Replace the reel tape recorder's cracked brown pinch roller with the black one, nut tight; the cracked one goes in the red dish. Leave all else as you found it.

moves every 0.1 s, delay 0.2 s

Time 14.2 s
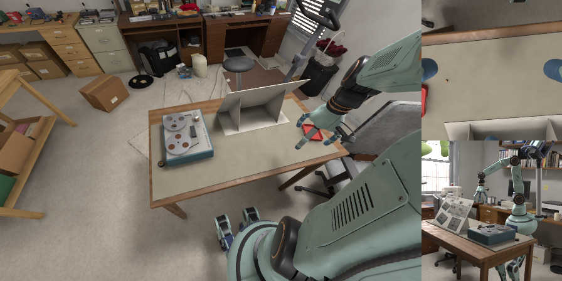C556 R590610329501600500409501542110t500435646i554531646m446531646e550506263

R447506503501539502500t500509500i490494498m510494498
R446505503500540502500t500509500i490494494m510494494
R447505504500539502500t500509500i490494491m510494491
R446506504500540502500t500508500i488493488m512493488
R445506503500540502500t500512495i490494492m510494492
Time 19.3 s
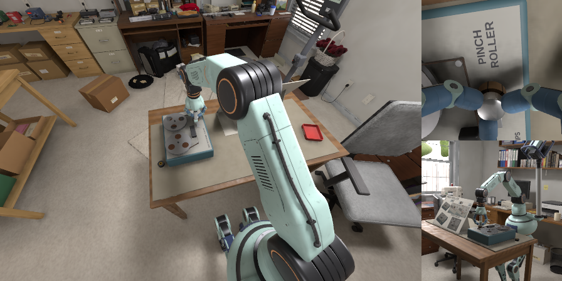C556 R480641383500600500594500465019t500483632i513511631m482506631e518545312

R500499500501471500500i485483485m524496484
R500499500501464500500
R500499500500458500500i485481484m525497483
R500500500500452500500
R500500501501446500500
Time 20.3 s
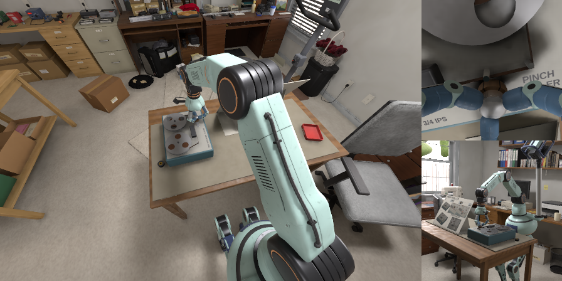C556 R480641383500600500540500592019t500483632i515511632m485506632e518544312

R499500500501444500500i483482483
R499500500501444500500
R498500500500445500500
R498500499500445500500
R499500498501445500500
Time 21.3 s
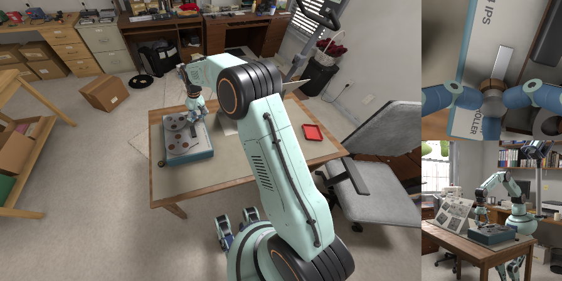C556 R480640384500600500401500489019t500483632i517510632m486508631e518545312

R501500498500445500500i481482482m520496484
R501500498500445500500
R502500499501446500500
R502500499501445500500i481482482m518493486
R503500500500448500500
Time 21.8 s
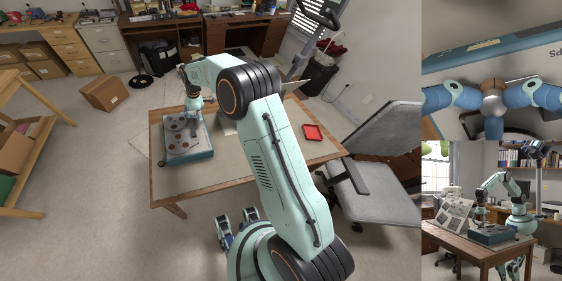C556 R480640383500600500460500409019t500482632i517509632m488510631e518545312

R503500500500468500500
hold
Rt500515489m517492487
hold
Rt500512492i484486487m513494491
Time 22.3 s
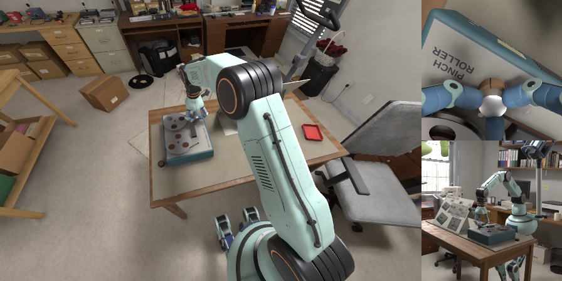C556 R480640383500600500528500404019t500482632i517509632m488510631e518544312

Rt500504497i494495496m505498497
R502500501500502500500t500499500i501500500m499500500
R502500501500506500500t500497500i503502500m498502500
R502499501499513500500t500495500i504502500m497502500
R502500501499532500500
R500500500500549500500t500498500i501500500
R500500500500557500500m500500499
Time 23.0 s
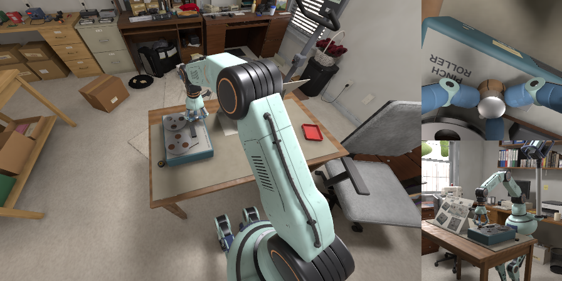C556 R480640383500600500513500401027t500478632i520511632m484513632e518544312

R500500500500559500500i499500500
R500500500499558500500m498500500
R500500500499558501500
R500500500500559501500
R500500500500560500500m498499501
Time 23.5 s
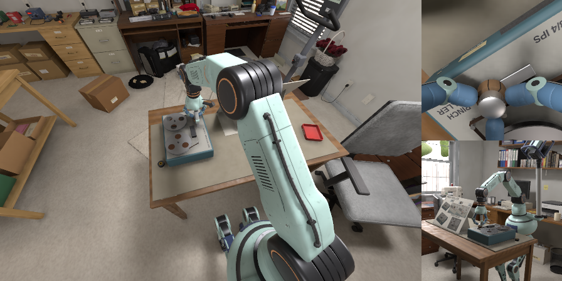C556 R480640383500600500419500441029t500477632i520511632m483513631e518544312

R500500500499558500500i500501500m498499501
R500500500499559500500
R500500500500558500500
R500500500500559500500
R500500500500559501500
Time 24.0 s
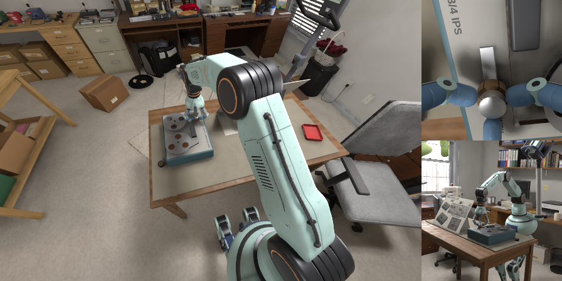C556 R480640383500600500411500546030t500477632i520512632m481512632e518544312

R500500500499558501500
R500500500499558500500
R500500500500559500500
R500500500500559500500
R500500500500558500500
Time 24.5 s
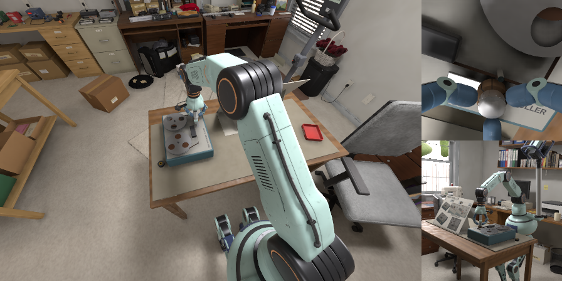C556 R480640383500600500503500600030t500477632i520512632m481512632e518545312

R500500500500559500500
R500500500500559501500
R500500500500559501500
R500500500499560500500
R500500500499559500500
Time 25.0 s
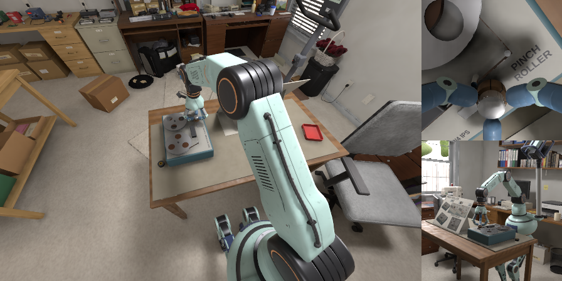C556 R480640383500600500590500543030t500477632i520512632m481512632e518544312

R500500500500558500500
R500500500500558500500
R500500500500555500500
R500501500500535500500
hold
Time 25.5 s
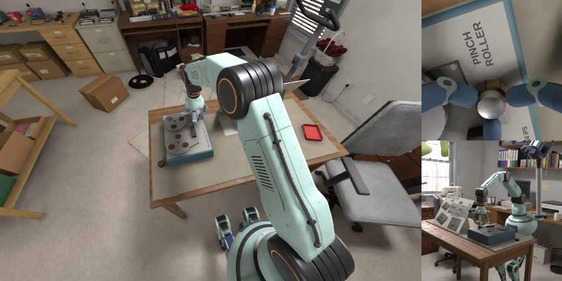C556 R480640383500600500579500439030t500477632i520512632m481512632e518544312

R500500500500502500500
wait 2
Rt500505500i496498500m504497500
R500500500500499500500
Rt500505500i496498500
R500501500500499500500t500499500i496497500m499500500
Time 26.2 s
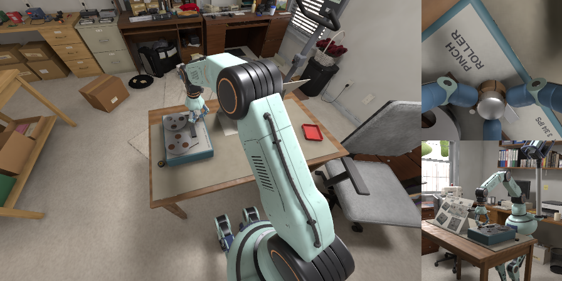C556 R480640383500600500565500424028t500478632i519511632m481511632e518544312

R500501500500497500500t500499500i500499500m501500500
R500500500500492500500t500502498i497498497m505497497
R499500500500472500500t500505497i494496495m508495495
R500500500500452500500t500505497i493496495
R500500500500443500500t500505498m508496496
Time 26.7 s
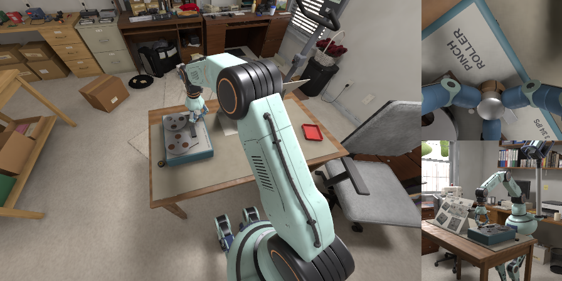C556 R480640383500600500570500428023t500480632i516509632m483510632e518544312

R500499500501441500500t500506497i492495495m509496495
R500499500501441500500i492494495
R500500500500441500500t500507496i491494494m510495494
R500500500500441500500
R500499500500440500500
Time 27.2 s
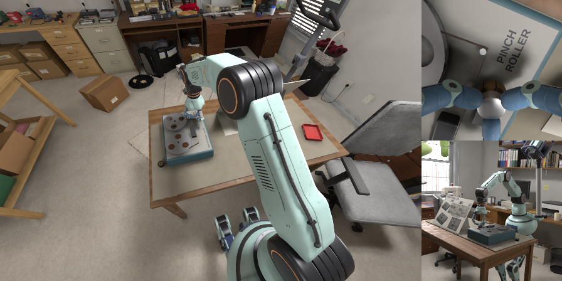C556 R480640383500600500598500522020t500482632i515509631m485509632e518544312

R500499500500441500500
R500500500501442500500
R500499500501441500500
R500499499500440499500
R500500500500440499500
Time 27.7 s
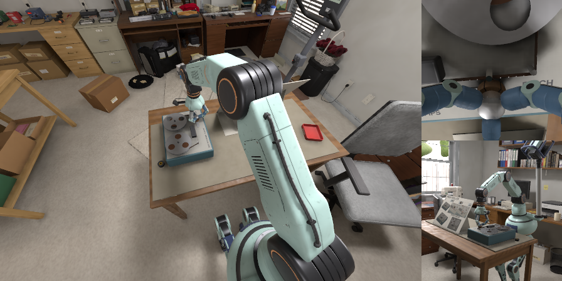C556 R480640383500600500524500597020t500482632i515509631m485508632e518544312

R500500500500441500500
R500499500500441500500
R500499500501440500500
R500499499501441500500i491493494m510496494
R500499500500442500500
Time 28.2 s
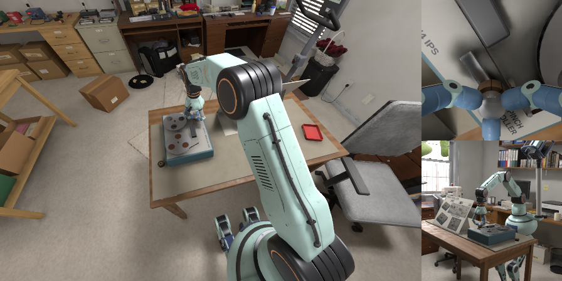C556 R480640383500600500423500563020t500482632i515509631m485508632e518545312

R500499500500441500500
R500499500501441500500
R500500500501441500500
R500500500501440500500
R500499500501440500500
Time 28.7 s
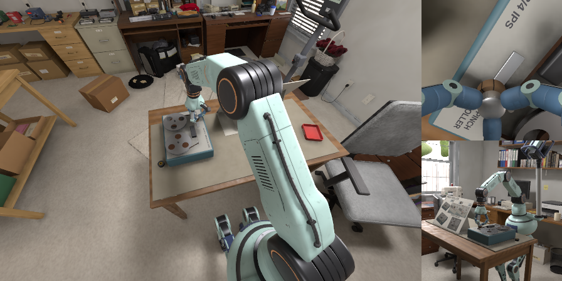C556 R480640383500600500409500459020t500482632i515509632m485509632e518544312

R500499500501441499500
R500500500500441499500
R500499500500444500500
R500499500500466500500
R500500500501488500500
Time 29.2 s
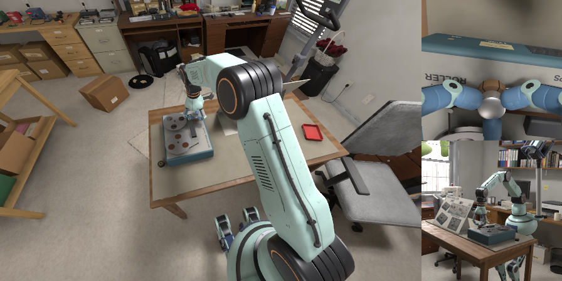C556 R480640383500600500498500400020t500482632i516509632m485509632e518545312

Rt500505497i493495496m508496495
R500499500500500500500t500504498i494496497m507497496
hold
Ri494496496
Rt500503498i495497497m505498497
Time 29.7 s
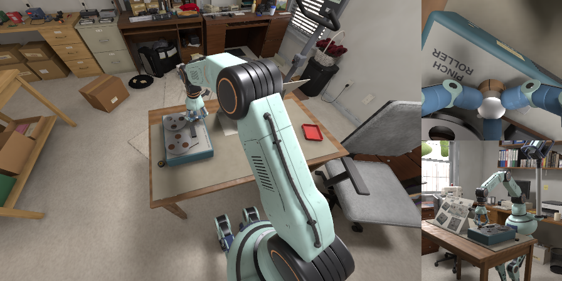C556 R480640383500600500529500404020t500482632i516509632m485509632e518544312

Rt500501499i498499499m502499499
R500500500500501500500t500499500i501500500m499500500
R500500500500505500500t500497500i503501500m497501500
R500499500500513500500t500496500i503502500m497502500
R500500500500531501500
R500501500500549501500m498501500
R501501500499557500500i501501500
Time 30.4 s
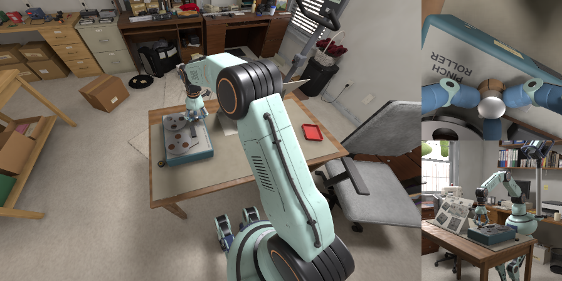C556 R480640383500600500519500402026t500478632i518510632m483511632e518544312

R500500500499558500500
R500500500499558500500m499500500
R500500500500559500500
R500500500500558500500
R500500500499559500500
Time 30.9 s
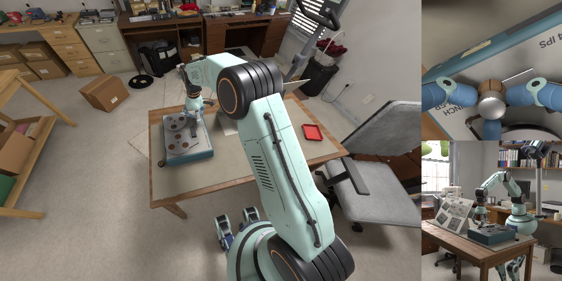C556 R480640383500600500426500433030t500477632i520511632m481512632e518544312

R500500500499559500500
R500500500500559500500
R500500500500558500500
R500500500500558501500
R500500500500559501500
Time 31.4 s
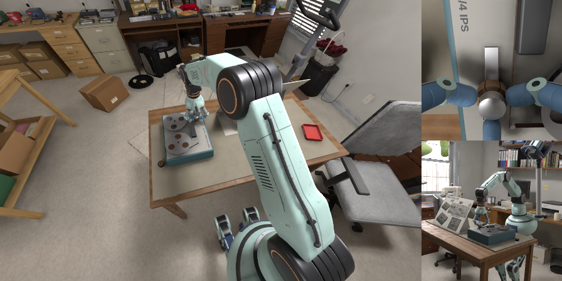C556 R480640383500600500407500537030t500477632i520512632m480512632e518544312

R500500500499559500500
R500500500499559500500
R500500500500559500500
R500500500500558500500
R500500500500558500500
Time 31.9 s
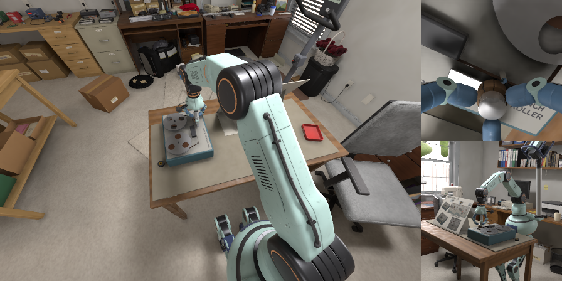C556 R480640383500600500491500600030t500477632i520512632m480512632e518545312

R500500500500559500500
R500500500500559501500
R500500500500559501500
R500500500499558500500
R500500500499558500500
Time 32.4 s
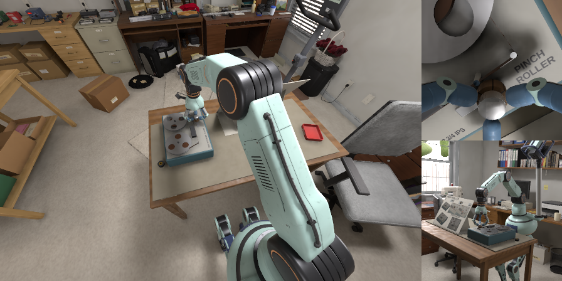C556 R480640383500600500585500552030t500477632i520512632m480512632e518544312

R500500500500559500500
R500499500500559500500
R500499500500554500500
R500500500500533500500
R500500500500512500500
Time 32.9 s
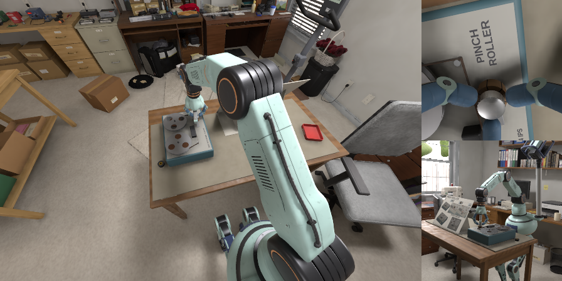C556 R480640383500600500584500447030t500477632i520512632m480512632e518544312

hold
hold
R500501500t500505500i496498500m504498500
R500501500500499500500
Ri496498500m504497500
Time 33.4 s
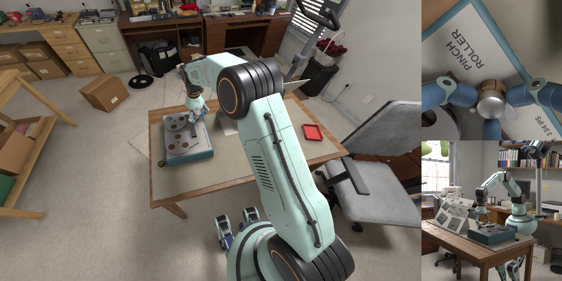C556 R480640383500600500565500424030t500477632i520512632m480512632e518544312

R500500500500499500500t500499500i496497500m504497500
R500500500500497500500i500499500m500499500
R500500500500492500500t500502498i496498497m504498497
R499500500500472500500t500506497i492496494m508496494
R499500500500452500500t500507497i491495494m509495494
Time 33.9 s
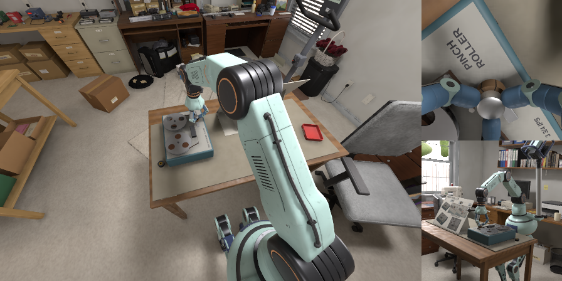C556 R480640383500600500568500427023t500479632i516509633m483509633e518544312

R500500500500443500500t500505498i493495496m507496496
R500499500501441500500i492494495m508496495
R500499500501440500500t500505497i491494494m509496494
R500500500500441500500t500506497i491493494m510495494
R500500500500441500500
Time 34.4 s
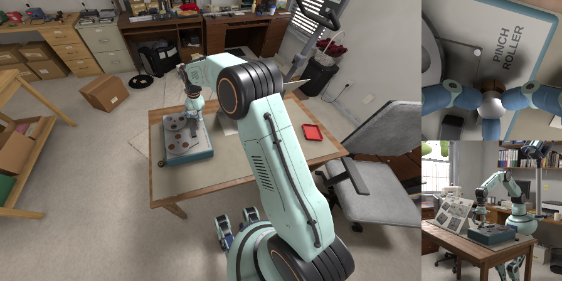C556 R480640383500600500599500511020t500482632i515510632m484508632e518544312

R500499500500441500500
R499499500501440500500
R499500500501441500500
R500499499500441500500
R500499499500441499500
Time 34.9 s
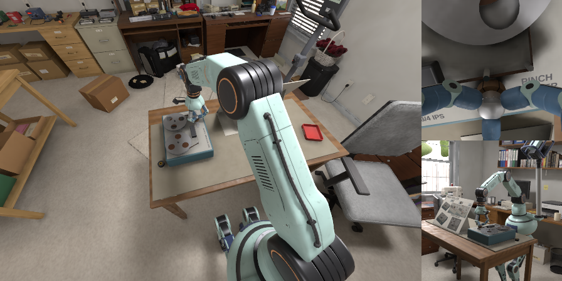C556 R480640383500600500533500594020t500482632i515509632m485508632e518544312

R500500500501440500500
R500500499501440500500
R500499499500441500500
R500499500500441499500
R500500500501440500500
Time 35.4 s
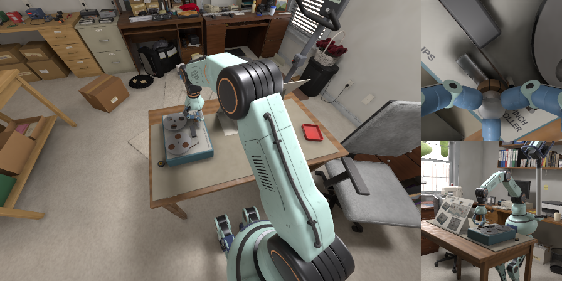C556 R480640383500600500430500572020t500482632i515509632m485508632e518544312

R500500499501441500500
R500499500500441500500
R500499500500440499500
R501500500501441500500t500506496m510496494
R501500500501441500500
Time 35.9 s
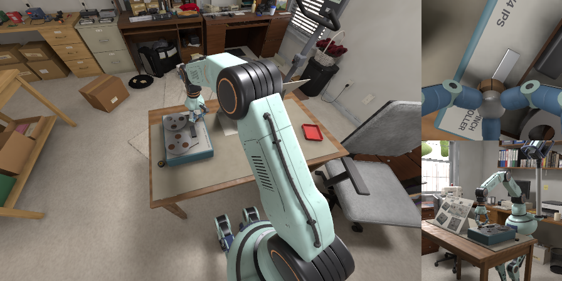C556 R480640383500600499405500468020t500482632i515509632m485508632e518544312

R500499500500441500500
R500499500500441500500
R500499500501441500500
R500499500501445500500
R500500500500466500500
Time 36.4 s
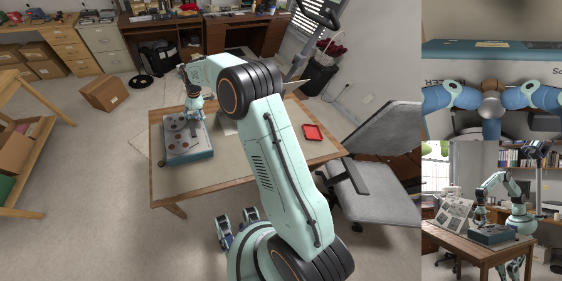C556 R480640383500600500487500401020t500482631i515509632m485509632e518544312

hold
R500499500500498500500t500505497i492495494m508497495
Rt500504498i494496496m506498497
hold
Rt500503498i495496497m505498497
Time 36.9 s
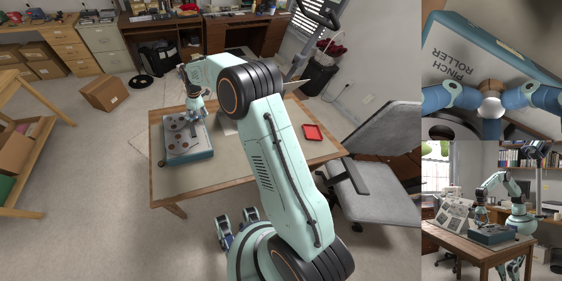C556 R480640383500600500529500404020t500482631i515509632m485509632e518544312

Rt500501499i498499499m502499499
R500500500500502500500t500499500i501500500m499500500
R500499500500506500500t500497500i502501500m497501500
R500499500500513500500t500496500i503502500m497502500
R500500500500531500500
R500501500500549500500t500499500m498501500
R500501500500557500500
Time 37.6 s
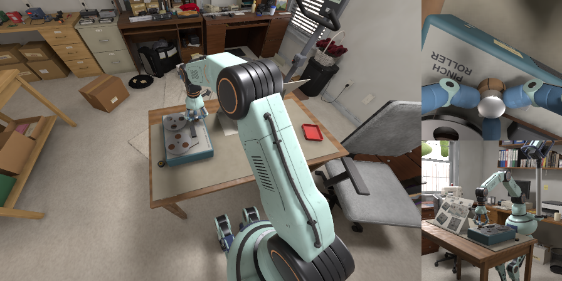C556 R480640383500600500519500402026t500478632i518510633m482510632e518544312

R500500500499558500500i501500500m499501500
R500500500499558500500t500500501
R500500500500559500500
R500500500500559500500
R500500500500559500500
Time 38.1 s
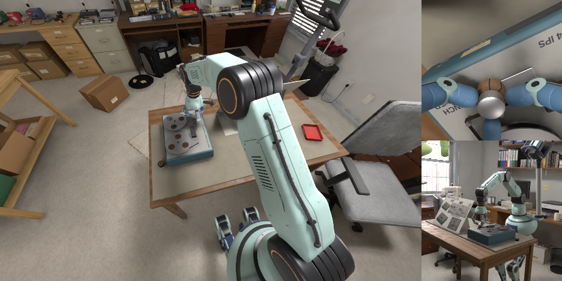C556 R480640383500600500426500433030t500477632i520511633m480512633e518544312

R500500500499558500500
R500500500499559501500
R501500500500559500500
R500500500500559500500
R500500500500559500500
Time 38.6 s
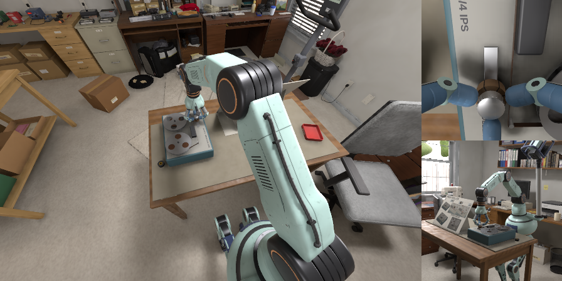C556 R480640383500600500407500536030t500477633i520511633m480512633e518544312

R500500500500558500500
R500500500500559501500
R500500500500560501500
R500500500499558500500
R500500500499558500500
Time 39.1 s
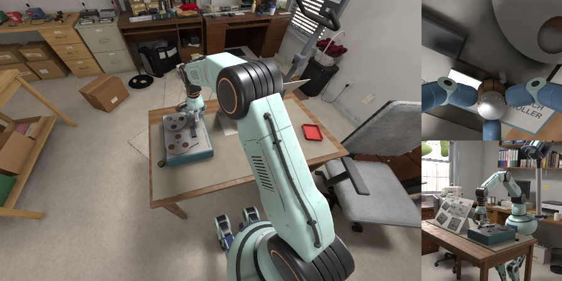C556 R480640383500600500492500600030t500477633i520511633m480512633e518544312

R500500500500558500500
R500500500500559500500
R500500500500559500500
R500500500500559500500
R500500500500559501500
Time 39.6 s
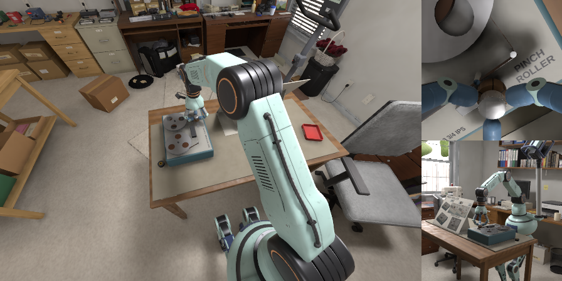C556 R480640383500600500585500552030t500477633i520511633m480512633e518544312

R500500500500558501500
R500500500500559500500
R500500500499554500500
R500500500499534500500
R500500500500513500500
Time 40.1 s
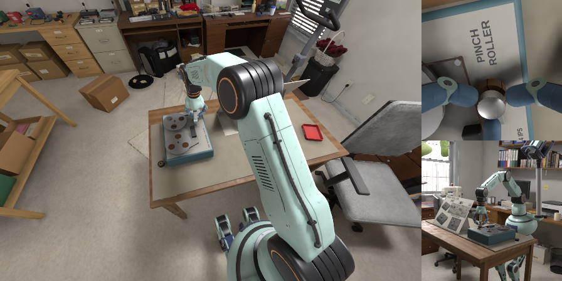C556 R480640383500600500585500447030t500477633i520511633m480512633e518544312

hold
hold
Rt500505500i496497500m504497500
R500500501500499500500
Rt500505500i495498500m504497500
